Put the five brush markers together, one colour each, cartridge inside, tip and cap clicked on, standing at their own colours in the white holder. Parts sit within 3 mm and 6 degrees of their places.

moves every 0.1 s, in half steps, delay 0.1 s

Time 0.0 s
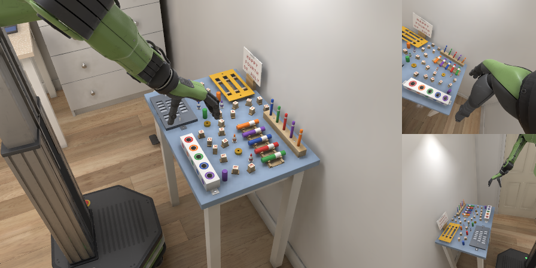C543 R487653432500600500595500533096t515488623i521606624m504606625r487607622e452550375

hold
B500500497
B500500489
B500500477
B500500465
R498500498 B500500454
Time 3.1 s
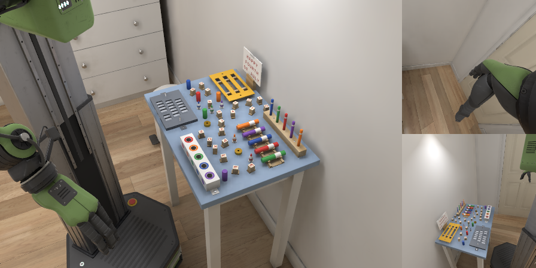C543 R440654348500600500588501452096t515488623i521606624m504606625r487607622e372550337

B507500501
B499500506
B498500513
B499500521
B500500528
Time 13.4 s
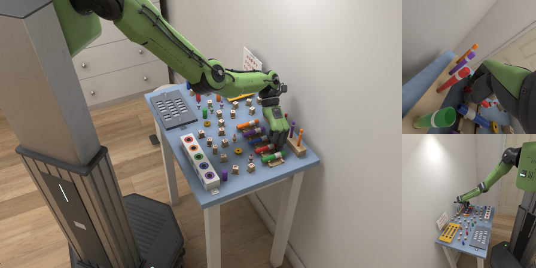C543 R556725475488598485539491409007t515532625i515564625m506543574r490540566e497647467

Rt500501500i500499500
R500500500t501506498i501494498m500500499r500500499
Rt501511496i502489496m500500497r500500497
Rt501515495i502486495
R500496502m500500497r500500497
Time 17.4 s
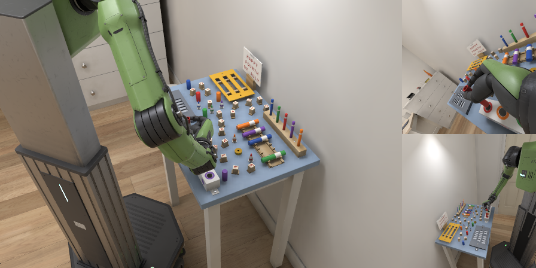C543 R480699478436522573575502566004t515534624i515562625m507545563r490542556e471629398

R494510498508508502500
R494508498
R496504500
R500504502500502500500
R500506500
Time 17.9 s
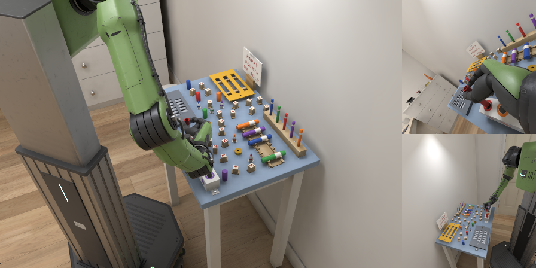C543 R479700478438519576578500563004t515534624i515562625m507545563r490542556e468632399

R500508500500504500500
R498510500500504500500
hold
hold
hold
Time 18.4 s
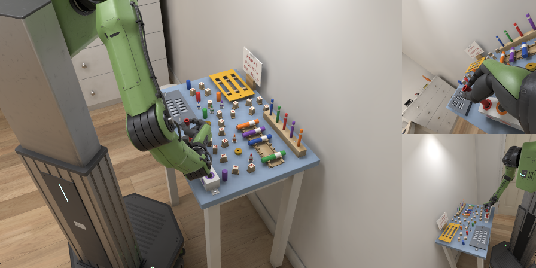C543 R479702478440518578580500561004t516534624i516561625m507545563r490542556e466633399

R502496498500498500500
R502488500498494500500
R502484500498492502500
R502486500500494500500
R500490500500496500500
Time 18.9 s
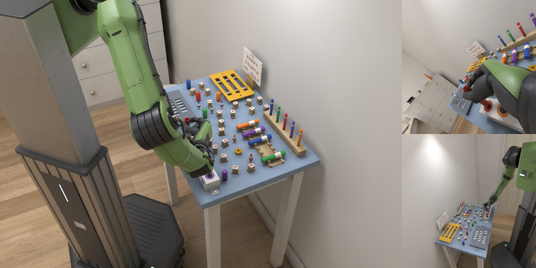C543 R479699478437519576577501564004t515534624i515562625m507545563r490542556e468631398

hold
hold
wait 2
R500506500502502502500
R498510500502506502500
R498512500500506502500
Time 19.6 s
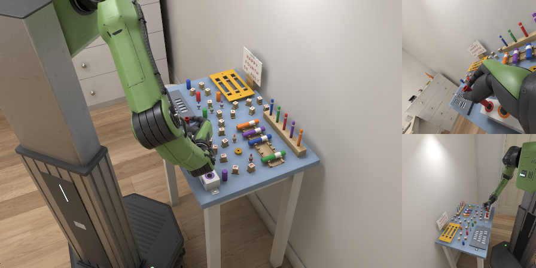C543 R479699478437518575577501564004t515534624i515562625m507545563r490542556e469631398

R498508500
R498510498500504500500
R498512498500504500500
R500508500500504500500
hold
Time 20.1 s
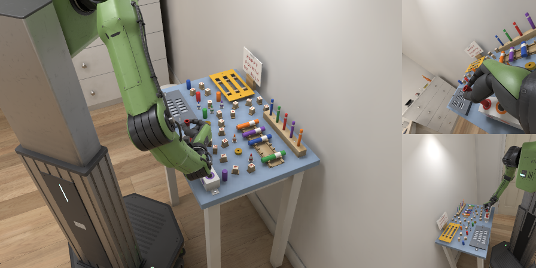C543 R479701478440517578579502561004t515534624i515562625m507545563r490542556e466633399

hold
R500500500
R498504500
R498518500500508500500
R498534500500514500500
R498538498500514500500
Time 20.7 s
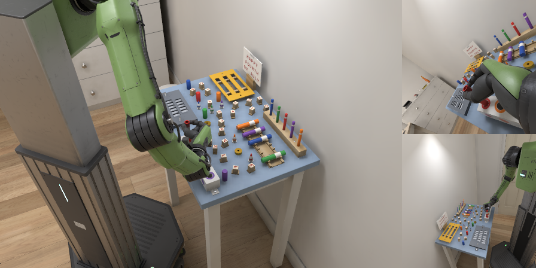C543 R479703478442518580581502559004t515534624i515562625m507545563r490542556e464635400

R498532498500510500500
R498518500500506500500
hold
hold
hold
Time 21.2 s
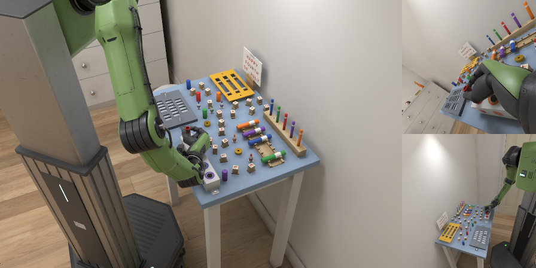C543 R479710478449517584585502552004t515534624i515562625m507545563r490542556e459640403

Rt501507498i501493498
R500498500t501500500i500499500
R500496500498498500500t500498500i500501500
R502490502498496500500t500498500i500503500
R508474508494490504500t500497500i500504500
R517462519486486509500t500493500i500507500m500500502r500499502
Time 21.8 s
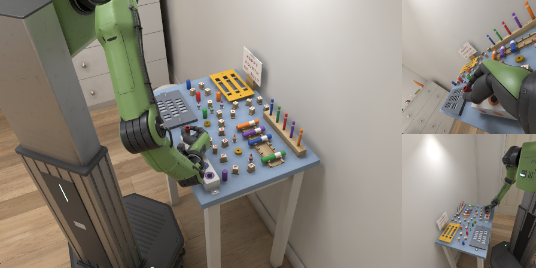C543 R479709478448518583585502553007t515532625i515564625m507545563r490542556e460639402

R534474541469490515500t500493500i500504500m500499507r500499505
R552494562455500516500m500498507r500498506
R559514566449514512500m500499507r500499506
R558524558450524506500m500500502r500499504
R554528548452532500500m500500502r500500503
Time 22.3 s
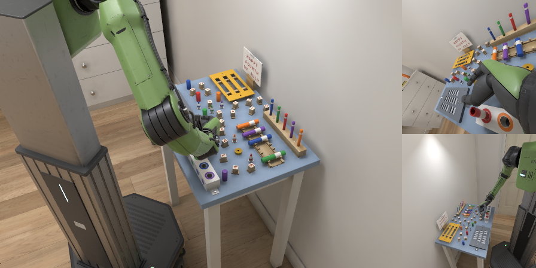C543 R488706489442535574582526551016t515525625i515569625m507543570r490540563e476628400

R552524538452536496500m500500502
R553522532454540492500
R551518528456542490500m500500502
R551516526458544490500
R553512524458546490500
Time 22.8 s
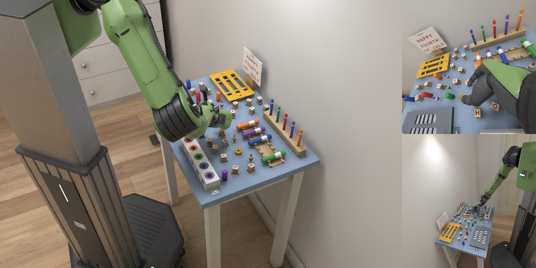C543 R501712498464562570592536515017t515524625i515569625m507543573r490540566e480631404

R553510522458546492500
R557508522456548496500
R563506523452550500500
R569502521448552508500
R577500521443556516500
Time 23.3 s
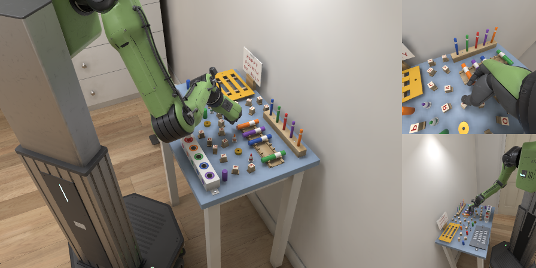C543 R518715504496588547588525460017t515524625i515569625m507543574r490540566e476649423

R583500519441558524500
R578500513449556528500
R568502505459550526500
R558506494469542523500
R548512490479534519500
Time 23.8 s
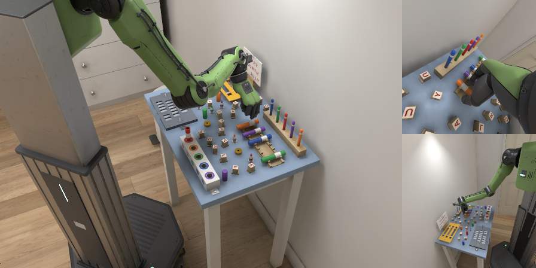C543 R536717508491599506555510417017t515524625i515569625m507543574r490540566e486655465

R530520489490522512500
R514528493
R502528494502502502500
R498522496
R498512498
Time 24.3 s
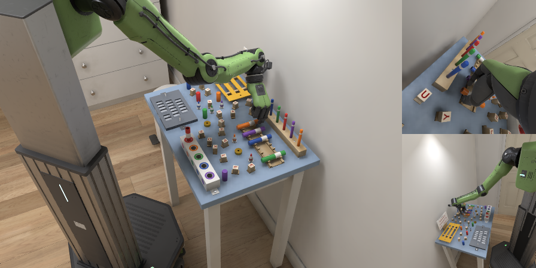C543 R543722506481598499539506408017t515524625i515569625m507543574r490540566e492649480

hold
hold
hold
R500506500t500506500i500496500
R500512500502500500500
Ri500496500
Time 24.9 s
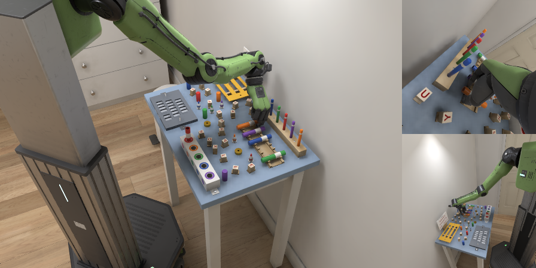C543 R543724506481598499539507408015t515525625i515568625m507543574r490540566e492649481

Rt500505500i500495500
Rt500504500
Rt500505500i500495500
Rt500501499i500498499
Rt500506498i501493498m500501499r500500499
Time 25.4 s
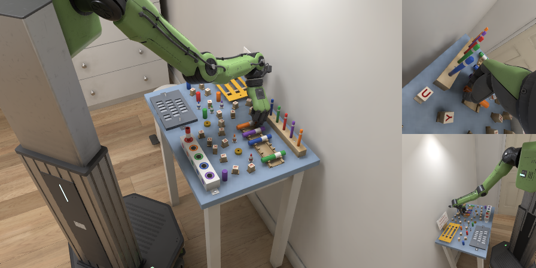C543 R543725506481598500539508408005t515532625i515563626m507543574r490540566e492649481

Rt501512496i502489496m500500497r500500497
R498496500t501515496i502487496
R498476502498498498500t501514496m500500497r500500497
R494456502500492494500i502487496m500500497r500500497
R482452503504480488500m500500497
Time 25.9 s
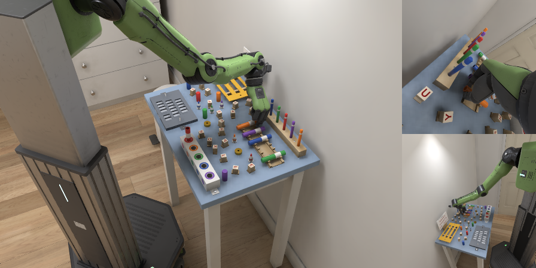C543 R542723506481598499540507408003t515534624i516561625m507543571r490540563e492649480

R466458503513470484500m500500497r500500497
R456462500519462481500
R452464498525456477500m500500497r500501497
R444466496533448473500
R438468493543442472500m500500497r500501498
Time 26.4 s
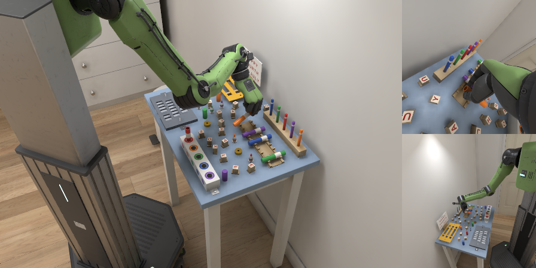C543 R535713507495600509564510424004t515534624i516561625m507544566r490541558e485655457

R434470489549440476500
R436476489549440482500
R440482490546442492500t502513496m500501499r500501499
R448486490542446500500
R454490490538448508500
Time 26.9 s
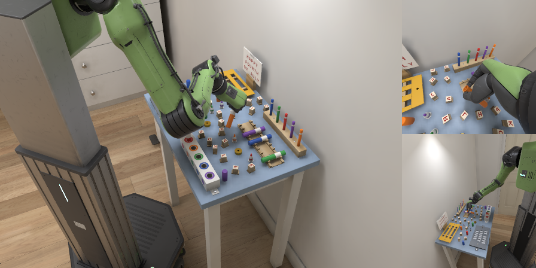C543 R520705505498589546594517471004t515534624i516561625m507544563r490542556e483643419

R458492490533450513500
R463494486529450517500
R467494483527452519500
R467496479529454521500
R467496475531456519500
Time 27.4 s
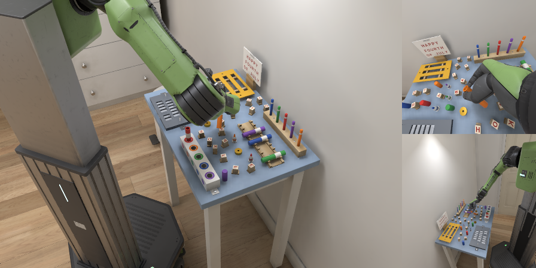C543 R508702502464571561593530520004t515534624i516561625m507545563r490543556e495620407

R465496465533460515500
R464492452535464513500
R460492442542470510500
R457490432544476506500
R451488420548482502500
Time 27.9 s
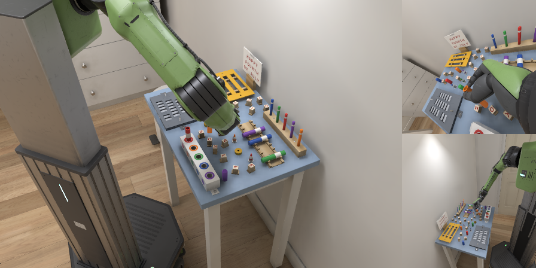C543 R498700491435545561576529558004t515534624i516561625m507545563r490543556e494617404

R448486412548488498500
R447490414542494496500
R449492422534500495500
R464498449520504499500
R483504479508504500500
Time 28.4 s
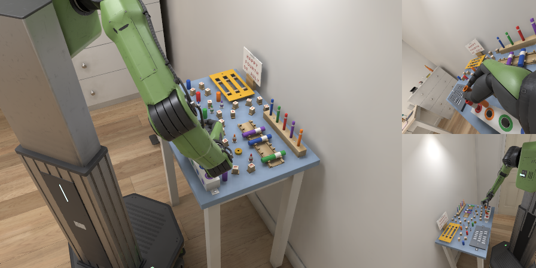C543 R486697470430522568571504571004t515534624i516561625m507545563r490543556e477625399

R498506498502504500500
hold
R500502500
hold
hold
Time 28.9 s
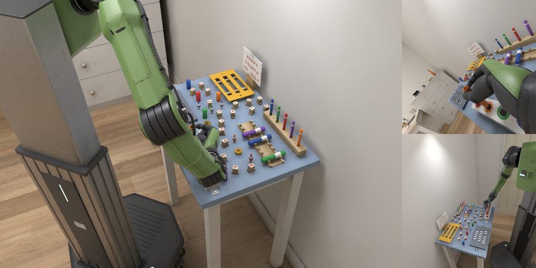C543 R484699468432520571573501569004t515534624i516561625m507545563r490543556e474628398

R500500502
hold
hold
R500504500500502500500
R500508498502504500500
R498510498502504500500
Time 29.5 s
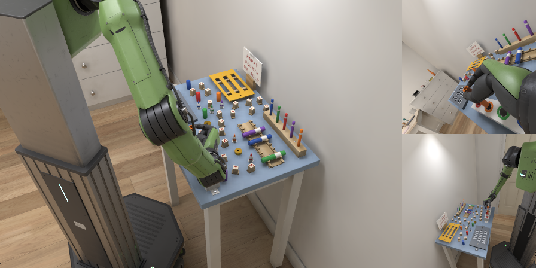C543 R484699468433520571573501568004t515534624i516561625m507545563r490543556e474628398

R498508500500504500500
R498510500500504500500
R500512500500506500500
R500510500
hold
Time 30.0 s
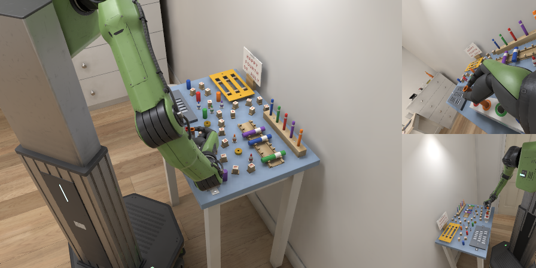C543 R484701467436519574576501565004t515534624i516561625m507545563r490543556e471631399

hold
hold
R498518500500508500500
R498536498500514500500
R496538500500516500500
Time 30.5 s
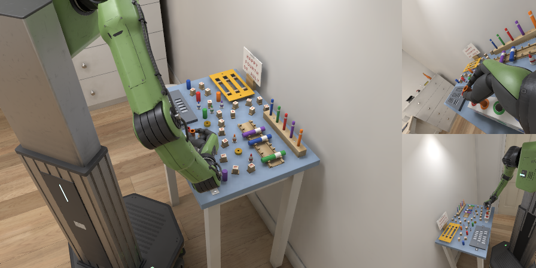C543 R484704467439519577579501562004t515534624i516561625m507545563r490543556e469632400

R496530500500512500500
R498518500
hold
hold
hold
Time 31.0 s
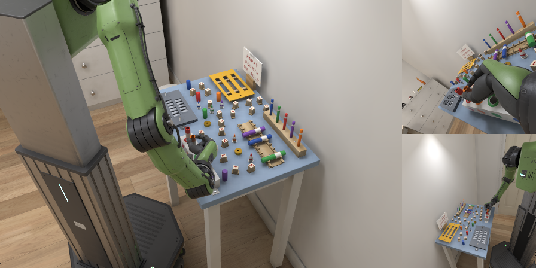C543 R484710467445519581583501556004t515534624i516561625m507545563r490543556e464638403

Rt501507498i501493498
R500498502t499500500i500499500
R500496502t500498500i500501500
R500492500498496502500t500497500i500503500
R502478500496492502500t500497500i500504500
R502466502496486502500t500493500i500506500m500500502r500499502
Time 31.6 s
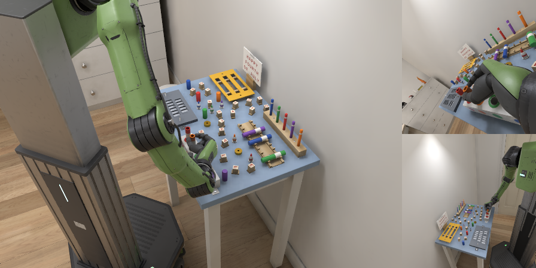C543 R484708467443520580582502557008t515531624i516564625m507545563r490543556e465637402

R502458502500482502500m500499506r500499505
R502460502504484500500r500497506
R502474500504490500500m499500506r500498506
R500490500502496500500m499500506r500499505
R498498500m500500502
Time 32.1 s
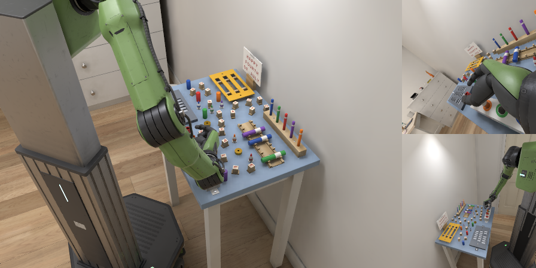C543 R484700467434519573575502567017t515525624i516569625m506544570r490540563e472629399

Ri499500500m500500502r500501502
Rm500500502
Rr500500501
B499500496
B495500483
